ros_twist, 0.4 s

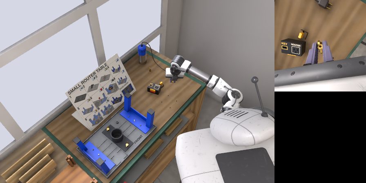R 843 49 114, 23 1 -97, -18 -98 -5, 14. Base. Camera -227 383 1392, 62 -6 -78, -14 -99 -4

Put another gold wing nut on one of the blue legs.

twist: {linear: {x: -0.127, y: 0.182, z: 0.075}, angular: {x: 0.18, y: -0.65, z: 0.13}}
gripper: {position: 0.000}
cmd_vel: {linear: {x: 0.000, y: 0.000}, angular: {z: 0.000}}
